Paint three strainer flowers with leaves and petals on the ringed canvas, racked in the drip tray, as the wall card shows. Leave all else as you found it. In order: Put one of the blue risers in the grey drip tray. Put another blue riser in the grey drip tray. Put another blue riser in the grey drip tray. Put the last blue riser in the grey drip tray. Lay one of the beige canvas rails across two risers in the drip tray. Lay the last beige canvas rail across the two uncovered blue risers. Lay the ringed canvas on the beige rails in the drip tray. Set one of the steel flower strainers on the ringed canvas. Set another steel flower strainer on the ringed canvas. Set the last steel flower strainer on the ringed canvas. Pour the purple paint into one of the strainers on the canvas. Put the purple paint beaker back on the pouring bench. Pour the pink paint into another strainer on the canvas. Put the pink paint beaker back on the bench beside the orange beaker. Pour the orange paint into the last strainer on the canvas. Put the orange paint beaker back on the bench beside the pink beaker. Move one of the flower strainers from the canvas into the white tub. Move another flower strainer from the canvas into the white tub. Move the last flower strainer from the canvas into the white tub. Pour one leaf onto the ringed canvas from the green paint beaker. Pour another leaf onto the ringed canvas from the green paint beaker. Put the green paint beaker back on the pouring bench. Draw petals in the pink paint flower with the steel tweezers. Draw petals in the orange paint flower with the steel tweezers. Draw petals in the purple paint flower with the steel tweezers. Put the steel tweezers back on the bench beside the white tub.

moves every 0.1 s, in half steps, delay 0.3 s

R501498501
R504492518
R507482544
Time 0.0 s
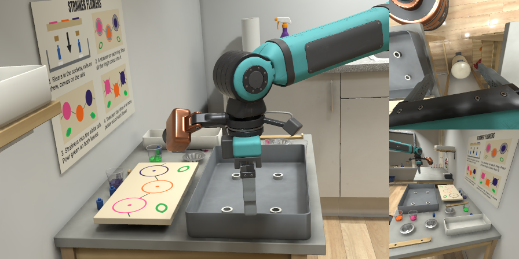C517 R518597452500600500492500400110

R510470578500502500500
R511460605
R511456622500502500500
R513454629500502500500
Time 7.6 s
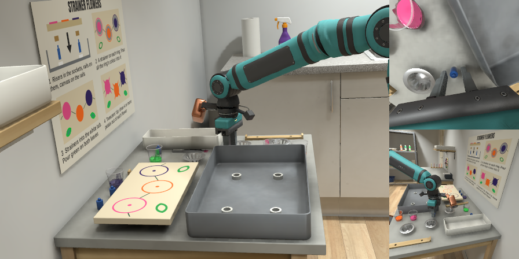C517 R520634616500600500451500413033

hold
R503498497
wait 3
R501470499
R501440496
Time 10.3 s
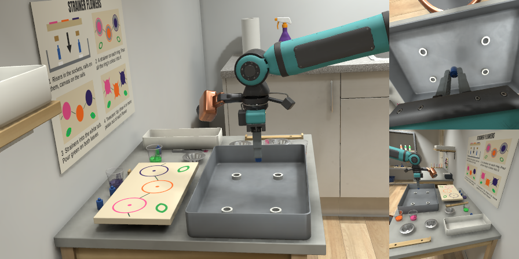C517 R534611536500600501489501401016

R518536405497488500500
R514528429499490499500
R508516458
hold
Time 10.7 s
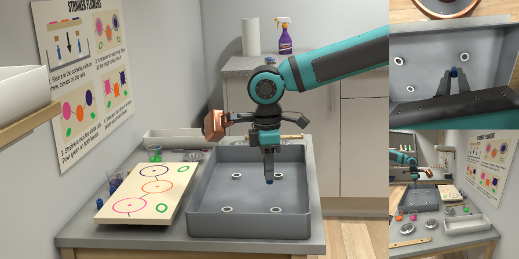C517 R537618516500600501498501400016

hold
hold
hold
hold
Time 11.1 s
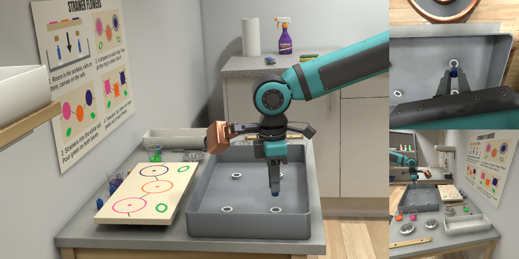C517 R538620511500600500501500400016

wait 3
R501498501
hold
hold
R501498501
hold
hold
R501516501499500501500
R503532500
R503544500
R503542500
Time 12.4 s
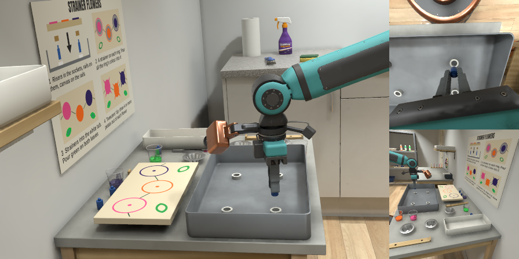C517 R538620511500600500501500400016

R501536501
R501532501
R503528500
R503524500
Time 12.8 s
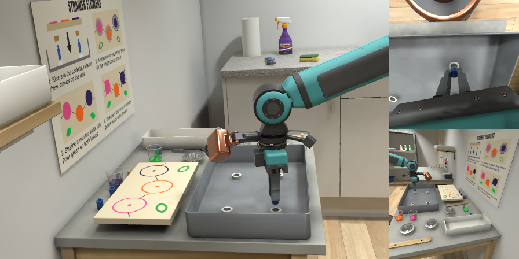C517 R538628511500600500501500400016

R501516501
hold
hold
R501500501501500501516
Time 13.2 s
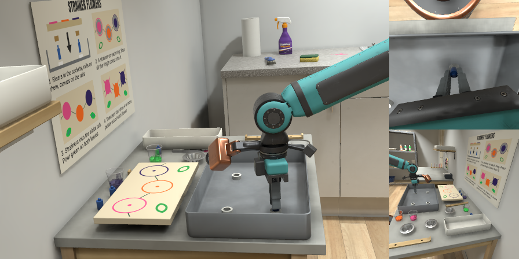C517 R538633511500600500501500400016

hold
hold
hold
hold
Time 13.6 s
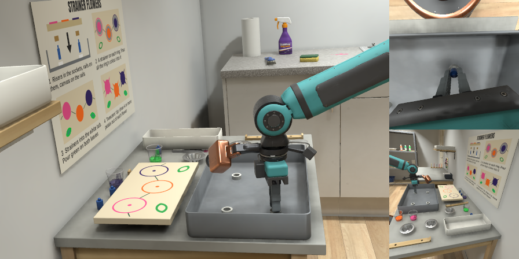C517 R538633511499600500501500400028

hold
R499470499500498500500
R490442501500492500500
R462422510500476500500
R428424518501460499500
R397436527503444497500
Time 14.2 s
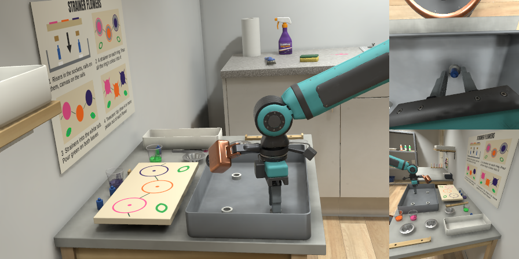C517 R538631511499600500501500400032

R380446530506434497500
R374456533506430497500
R371460533506428497500
R371466533506428497500
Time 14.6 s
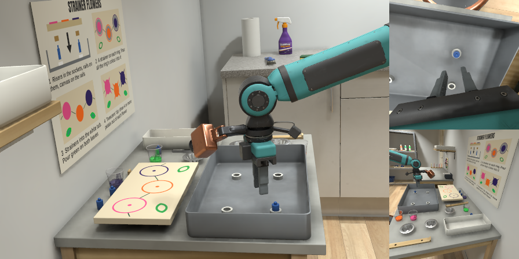C517 R525619515500600501526501403032

R370470534504428499500
R370476534504428499500
R367482534504426499500
R367488534506426497500
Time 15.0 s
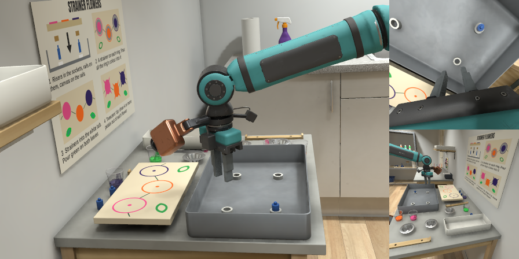C517 R503612520501600505564503423032

R367494534507426499500
R367502534506426500500
R367508534504426499500
R367516534504426499500
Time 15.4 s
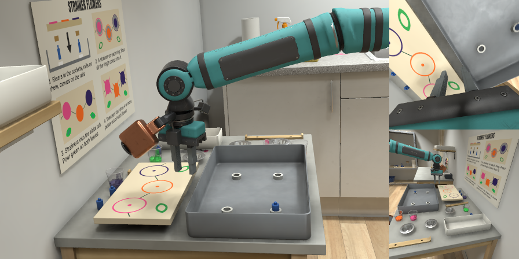C517 R479609526500600508591503459032

R367520531506426497500
R368524530507428499500
R371528530507428499500
R377532530504432499500
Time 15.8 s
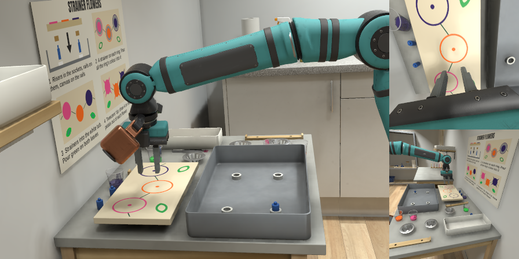C517 R456611532497600510600503502032

R388534527504438499500
R419540521503456500500
R453544513503474500500
R483532506501488501500
